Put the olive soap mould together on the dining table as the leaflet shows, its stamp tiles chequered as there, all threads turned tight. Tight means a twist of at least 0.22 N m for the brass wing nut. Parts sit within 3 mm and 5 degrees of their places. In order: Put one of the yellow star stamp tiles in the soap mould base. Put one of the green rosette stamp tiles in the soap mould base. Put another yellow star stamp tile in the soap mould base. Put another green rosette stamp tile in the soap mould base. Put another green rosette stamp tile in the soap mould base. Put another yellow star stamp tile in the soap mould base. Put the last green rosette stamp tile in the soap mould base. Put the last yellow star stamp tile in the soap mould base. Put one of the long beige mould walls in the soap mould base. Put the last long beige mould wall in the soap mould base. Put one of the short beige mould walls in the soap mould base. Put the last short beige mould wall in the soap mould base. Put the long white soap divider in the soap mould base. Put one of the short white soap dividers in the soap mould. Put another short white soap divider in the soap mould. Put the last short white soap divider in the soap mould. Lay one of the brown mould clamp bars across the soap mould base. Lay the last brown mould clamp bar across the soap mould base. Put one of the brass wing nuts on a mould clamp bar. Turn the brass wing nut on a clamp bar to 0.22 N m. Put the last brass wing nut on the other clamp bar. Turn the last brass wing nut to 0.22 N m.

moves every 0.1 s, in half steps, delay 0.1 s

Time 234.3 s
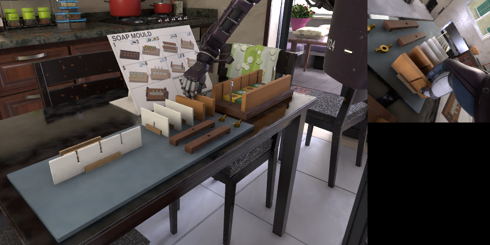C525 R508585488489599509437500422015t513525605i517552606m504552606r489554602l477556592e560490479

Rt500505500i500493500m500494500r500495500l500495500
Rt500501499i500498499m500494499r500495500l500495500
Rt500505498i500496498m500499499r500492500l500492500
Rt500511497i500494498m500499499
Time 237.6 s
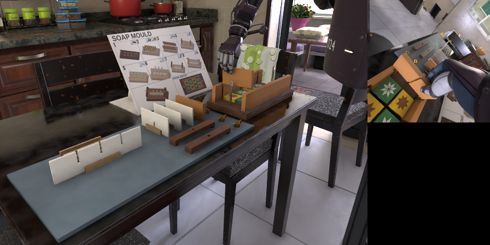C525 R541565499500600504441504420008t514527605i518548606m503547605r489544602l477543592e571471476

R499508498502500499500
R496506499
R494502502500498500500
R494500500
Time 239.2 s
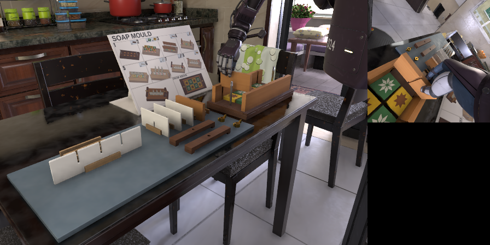C525 R540567499496600509443505418008t513527605i518548606m503547605r489544602l477543592e571473477

hold
hold
R499508498t499515495i499492497r501497498
R501518498t500524490i499487495m500496498r501495498
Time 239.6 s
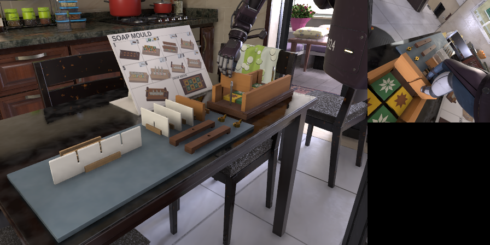C525 R540568499496599510444506418008t513527605i518548606m503547605r489544602l477543592e572473477

R501528498t502533483i498481491m501493496r501495497
R499534498
R499538496i497480491m500493497r501494497l500499500
R499538496r501495498
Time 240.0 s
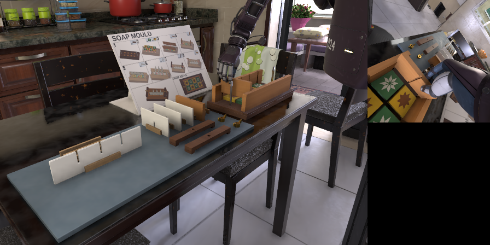C525 R540575499496599509444505418006t514529605i520548606m504546605r489543602l477543592e572478478

R499530498
R501522498t500525490i497485494m501495498r501496498
R501512496t500509497i499495498m501498499r500499499
R501502496500498500500t500499500i501501500m500501500r500501500l500502500
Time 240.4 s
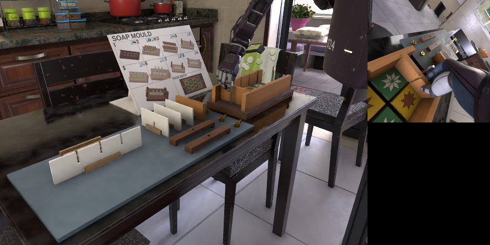C525 R540581499496599509443505418007t514528605i518548606m504547605r489544602l477543592e573484480

Rt500497500i502503500m500503500r500503500l500503500
Rt500496500i502505500m500505500r500504500l500504500
Rt499493499i500510499m500509500r500512500l499512500
Rt499495500l500511500
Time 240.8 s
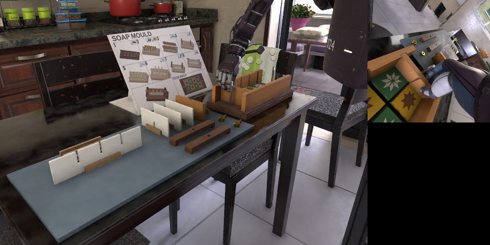C525 R540581499496600509444505417017t514523605i520554606m504552605r489550602l477548592e573484480

Rt499498500i499507499l500509500
Rt499501500i498503499l500506500
R499500498i498500500l500504500
Ri499497501
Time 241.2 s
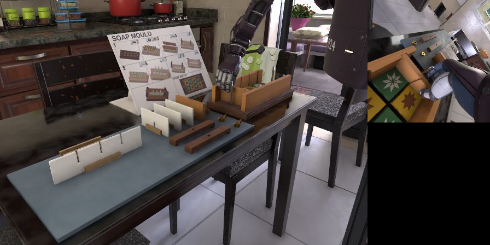C525 R540581499496600509444505417025t513521605i518560605m503557605r489557602l477558592e573484480

hold
hold
R499484498
R499468498t500498500i500501500m500502500r500502500l500502500
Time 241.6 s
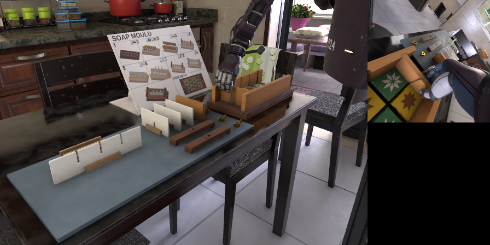C525 R540580499496599509444505417023t513522604i517557606m503557605r489557602l477559592e573483479

R496462495e490468493
R487464489500502500500
R462466476501504502500
R439468463
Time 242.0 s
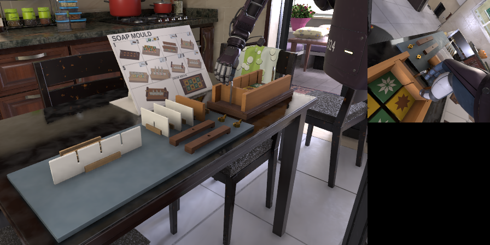C525 R538573497496599509443505418026t513520604i517558606m503559605r489559602l477561592e571478478

R423472456499504504500
R412478455500508506500
R407494458500508506500
R408508462500506506500
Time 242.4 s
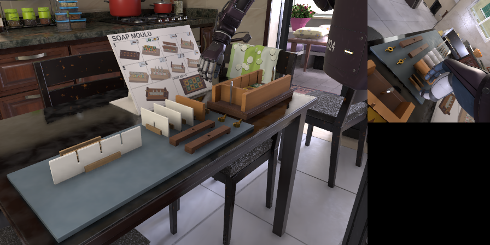C525 R518568487493599510439503421026t513520604i517558606m503559605r489559602l477561592e566473476

R412520461500504506500
R421524463499504504500e461536503
R439526470499502504500e463532500
R460524478499502504500
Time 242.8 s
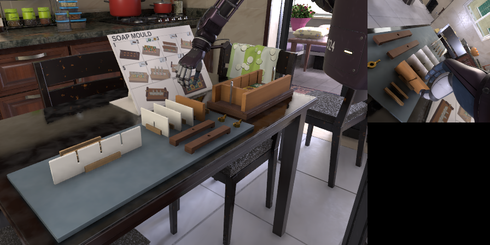C525 R503572480491599509437502422026t513520604i517559606m503559605r489559602l477561592e560478477

R482520488
R496516495
R499512498
R500506500
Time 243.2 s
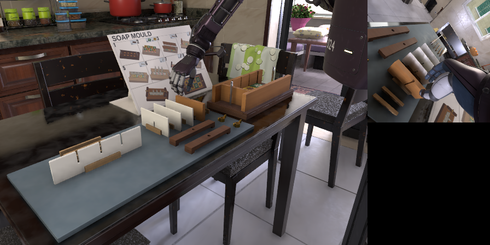C525 R499577478489599509437500423026t513520604i517559606m503559605r489559602l477561592e556482477

hold
hold
hold
R501510498
R501520498
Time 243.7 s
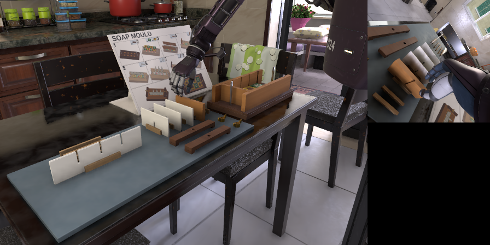C525 R499577478489599509437500423026t513520604i517559606m503559605r489559602l477561592e556483477

R502524499
R500526500t500505500i500493500m500495500r500495500l500495500
R501522498
R501514498500500500500t500505500i500493500m500495500r500495500l500495500
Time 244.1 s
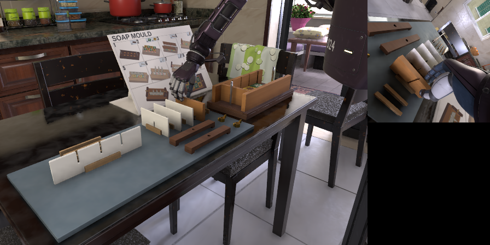C525 R499583479489599509437500423024t513521604i517557606m503558605r489558602l477560592e555488477

Rt500504500i500493499m500495500r500495500l500495500
Rt500504500i500493499m500495500r500495500l500495500
R501500498t500504500i500494500m500495500r500495500l500495500
Rt500499500i500499500m500495500r500495500l500495500
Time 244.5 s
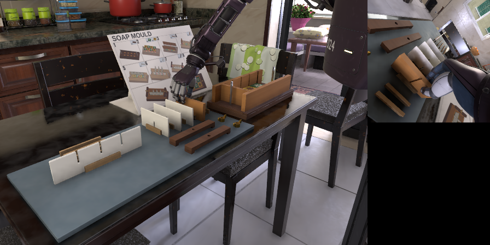C525 R499585479489599509437500423012t513526605i517549606m503551605r489551602l477553592e554489477

Ri500500499m500495500r500495500l500495500
Rm500494500r500495500l500495500
Rt500505499i500496499m500500499r500494500l500494500
Rt501511498i500494499m500499499
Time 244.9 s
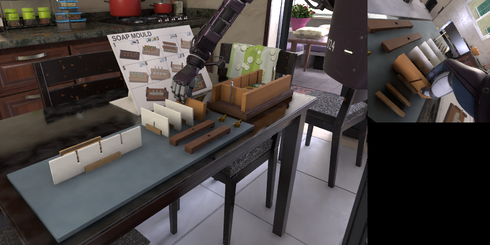C525 R499585478489599509437500423010t513524605i517548605m503546606r489544602l477546592e554489477

R499496498t501513496i500493498m500499498r501498499
R499484498t501512497r501497499
R501472498m500498499
R502466499500504500500t500511497
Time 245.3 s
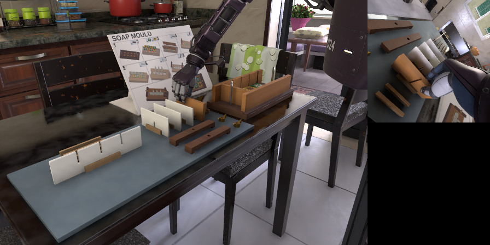C525 R499584478489599509437500423008t513526605i518547606m503546605r489544603l477542592e555489477

R504466499500510500500
R506468500500522500500r501497498
R509470502500532500500
R512472505500536500500
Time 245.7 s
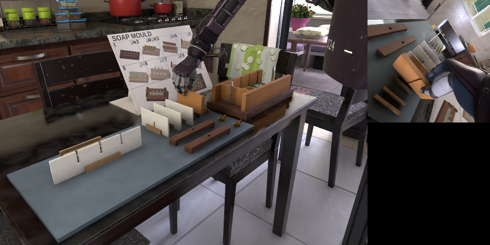C525 R500577479490599510430500428008t513526605i518547606m503546605r489543603l477542592e558482477

R514474506499538498500
R514474506499538498500i499493498m500499500r500499499
R514474506500538500500
R514476506500538500500
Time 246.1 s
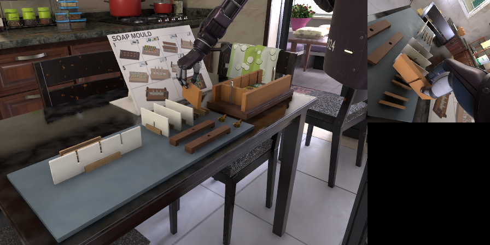C525 R503571481493599512413500450008t513526605i518547606m503546605r490543602l477542592e564476477

R517476508500538500500
R517476508500538500500
R517476510500538500500
R517478510499538498500
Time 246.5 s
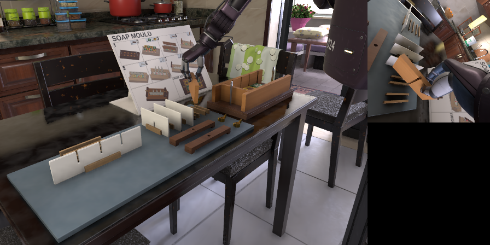C525 R506566483497599513402500480008t513526605i517547606m503546605r489543602l477542592e573471476

R518478512499538498500
R520478513500538500500
R523478514500538500500
R523478514500538500500
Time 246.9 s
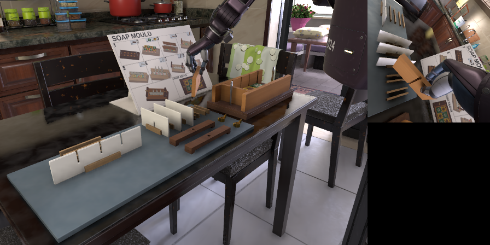C525 R510562486501599513400500505008t513526605i517547606m503546605r489543602l477542592e578468475

R525478516500538500500t498510497i500492497r500499500
R528480519500538500500
R532482524500538500500
R537482527498538501500
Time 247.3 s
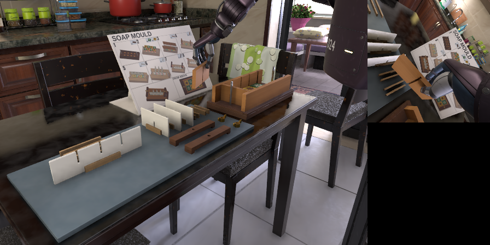C525 R517557491504599512407500537008t512526605i518547606m503546606r489544603l477542592e585465474

R542482530498538501500
R549484534499538498500
R555486538499538498500
R560488543498538501500
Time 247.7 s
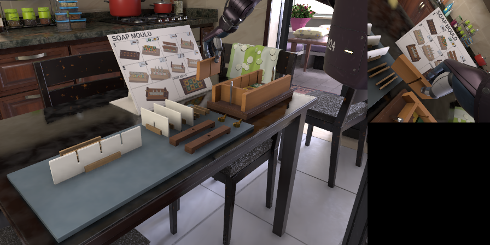C525 R525554497507599509419500559008t512526605i518546606m503546606r489544603l477542592e588462472

R565492546499538502500
R570494548498538501500e515486487
R573496550498538501500e510488491
R575500549500540500500t500511497m500499499r501497499e510494493
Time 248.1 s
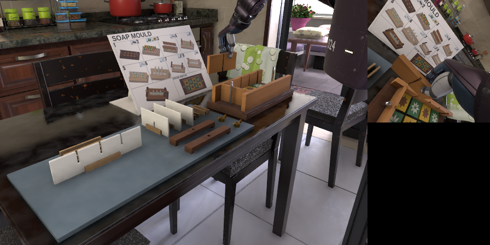C525 R539552507508600505439501579008t512526605i518546606m503546606r489544603l477542592e593459469

R572502546501540502500e510500497
R568504543501538502500
R565504537499538502500
R561506532498538501500
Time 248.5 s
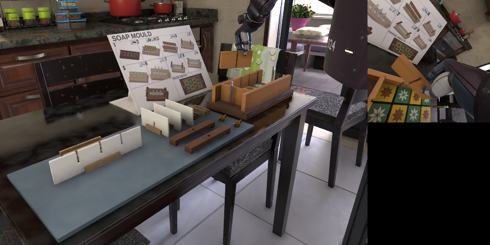C525 R554553518507600502464501593008t513526605i518546606m503546605r490544603l477542592e595458468

R556506530500538500500
R551506527501538502500
R548504524501538502500
R550504521500540500500
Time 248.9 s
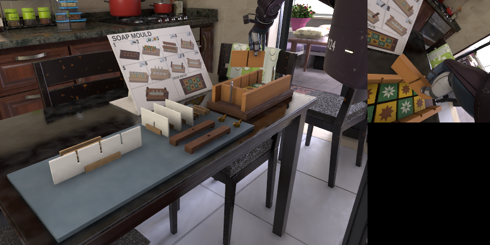C525 R568555526505600499495501600008t513526605i518546606m503546605r490544603l477542592e595459468

R547506520500538500500
R547506520502538501500
R545506518502538501500
R542508517501538502500
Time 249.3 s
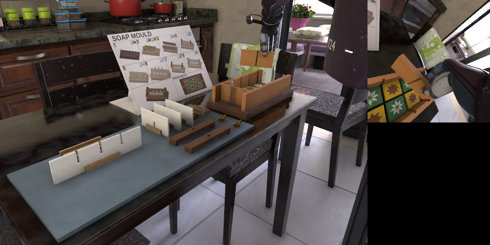C525 R578556530504600498521501598008t513526605i518546606m503546605r490544603l477542592e594461469

R542508517500538500500
R540508516500536500500
R539508514502536501500
R530510510502530501500
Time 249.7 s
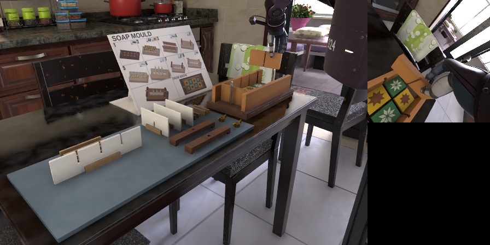C525 R587558534502600497547502588008t513526605i518546606m503546605r490544603l477542592e593464471

R521512507502522499500
R509516502
R502518499500504500500
R499512498
